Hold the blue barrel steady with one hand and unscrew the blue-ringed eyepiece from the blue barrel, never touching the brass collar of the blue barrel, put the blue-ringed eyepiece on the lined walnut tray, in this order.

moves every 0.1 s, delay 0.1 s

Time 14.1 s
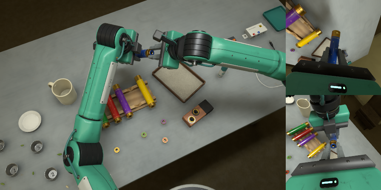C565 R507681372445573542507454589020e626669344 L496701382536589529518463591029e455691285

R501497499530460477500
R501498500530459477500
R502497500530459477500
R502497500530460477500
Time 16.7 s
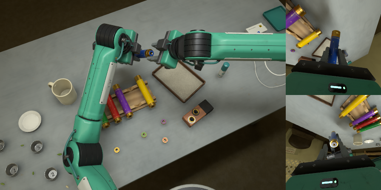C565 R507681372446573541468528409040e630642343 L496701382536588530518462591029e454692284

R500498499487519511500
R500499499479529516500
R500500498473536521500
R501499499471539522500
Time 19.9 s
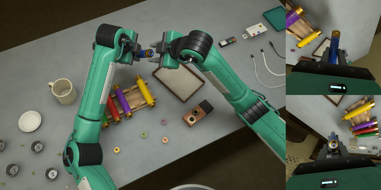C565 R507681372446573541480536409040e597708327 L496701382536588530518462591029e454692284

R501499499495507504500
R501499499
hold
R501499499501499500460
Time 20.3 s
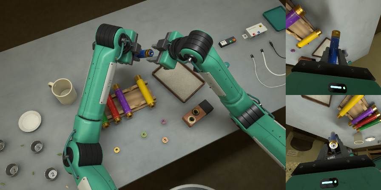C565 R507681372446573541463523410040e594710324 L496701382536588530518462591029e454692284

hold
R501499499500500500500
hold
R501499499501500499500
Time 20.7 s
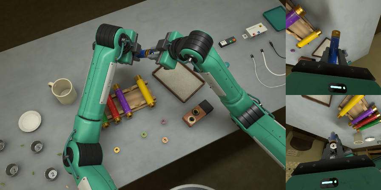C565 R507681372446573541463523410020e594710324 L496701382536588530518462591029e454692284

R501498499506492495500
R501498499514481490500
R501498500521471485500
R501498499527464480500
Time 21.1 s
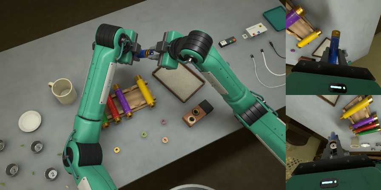C565 R507681372446573541484539409020e597708326 L496701382536588530518462591029e454692284

R501498499530460478500
R501498499530460478500
R501498499529460478500e520480513
R501498499530459478500
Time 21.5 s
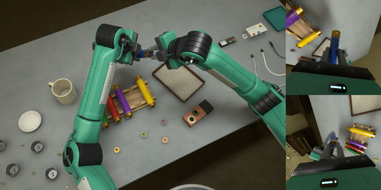C565 R507681372446573542549567445020e608699334 L496701382536588530518462591029e454692284

R501498499530459478500
R501498498530459478500
R501498498530459478500
R501498498530459478500
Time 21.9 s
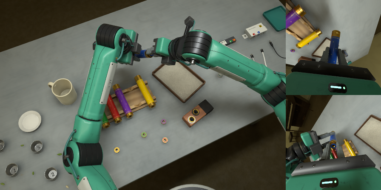C565 R507681372446573541584552516020e615689339 L496701382536588530518462591029e454692284

R501498499530459478500
R501498499530459478500
R502498498530459478500
R502498498530459478500
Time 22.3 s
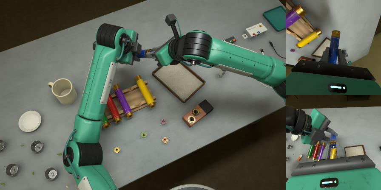C565 R507681372446573542563503577020e621679342 L496701382536589530518462591029e455692285

R501498499529459477500
R501498499529459477500
R501498499530459477500
R502498499530460478500
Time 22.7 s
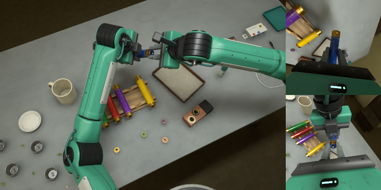C565 R507681372446573541501451587020e625669344 L496701382536589529517463591029e455692285

R502498499530460477500
R502498499530460477500
R501497499530459477500
R501497499530459477500
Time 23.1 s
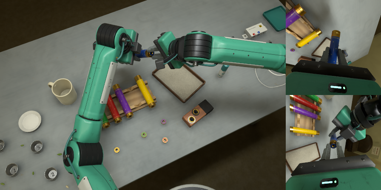C565 R507681372446573542439432540020e628660344 L496701382536588530517463591029e455692285

R501497499530460477500
R501497499530460477500
R501497499530459477500
R501497499530459478500
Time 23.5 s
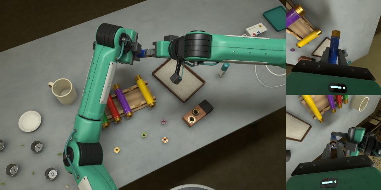C565 R507681372446573541416457467020e629652344 L496700382536588529517462591029e455692285

R501497499531459478500
R501497499530460478500
R500497499526465481500
R500497499521472485500
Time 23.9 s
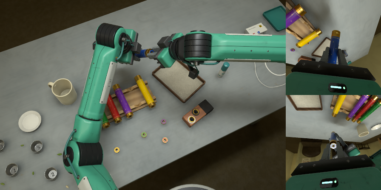C565 R507681372446574541448509415020e630645343 L496700382536588529517463591029e455691285

R500497499513483491500
R501497498505493497500
hold
hold
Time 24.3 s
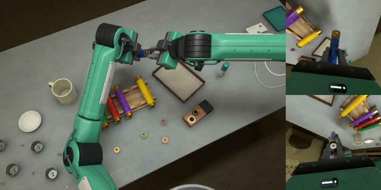C565 R507681372446573541468528409020e630642343 L496700382537588529518463591029e455691285

R500498499500500500520
hold
hold
R501499498
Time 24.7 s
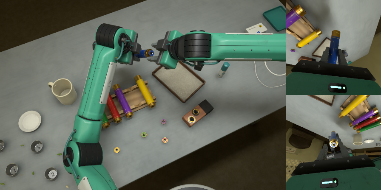C565 R507681372446573542468528409040e630642343 L496701382536588530518462591029e454692284

hold
R501499499494508505500
R501500499486519511500
R501500499479529516500
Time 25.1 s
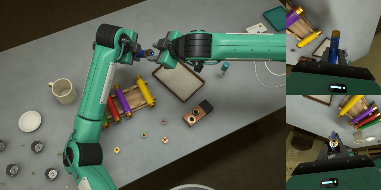C565 R507681372446573541459520411040e630642343 L496701382536588530518462591029e454692284

R500500499473536520500
R500499499471540522500
R500500499471540523500
R500499499471540523500
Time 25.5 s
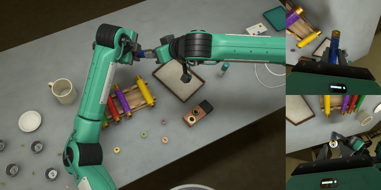C565 R507681372446573542420471447040e629648344 L496701382536588530518462591029e454692284

R501499499470541523500
R501499499470541523500
R500500499470540523500
R500499499470540523500e496517500
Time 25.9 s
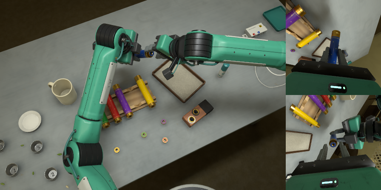C565 R507681372446573541427435520040e629657344 L496701382536588530518462591029e454692284

R500499499471541523500
R500500498471541522500
R500500498470541523500
R501499499470540523500
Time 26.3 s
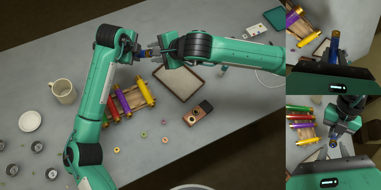C565 R507681372446573541481442579040e627664344 L496701382536588530518462591029e454692284

R501499499470540523500
R500499499470541522500
R500500499471541522500
R500500499471541522500
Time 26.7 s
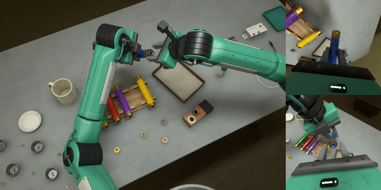C565 R507681372446573541548487587040e624673343 L496701382536588530518462591029e454692284

R500499499471541522500
R501499499471541523500
R501500499470541523500
R500500499470540522500
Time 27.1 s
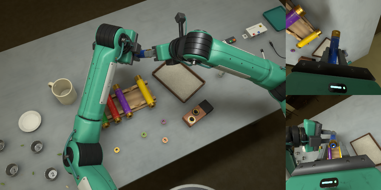C565 R507681372446573541583541537040e619683341 L496701382536588530518462591029e454692284

R500499499471540522500
R500499499471541522500
R500499499470541522500
R500500499471541522500
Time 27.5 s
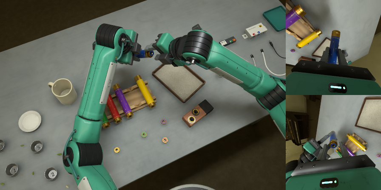C565 R507681372446573541558568455040e611696336 L496701382536588530518462591029e454692284

R501500499471541522500e476525484
R501499499471541522500
R500499499471540522500
R500500499475535519500
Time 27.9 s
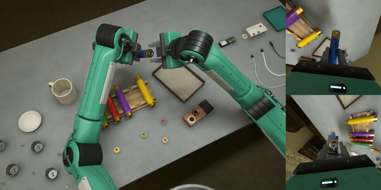C565 R507681372446573541502550414040e603704331 L496701382536588530518462591029e454692284

R500500499480528515500
R501499499488517510500
R501499499495507504500
hold
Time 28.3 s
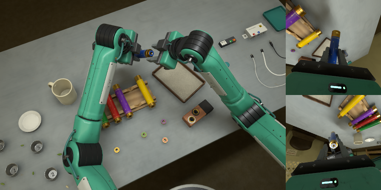C565 R507681372445573541464524410040e595710325 L496701382536588530518462591029e454692284

hold
R501499499501499500460
hold
R501499499500500500500
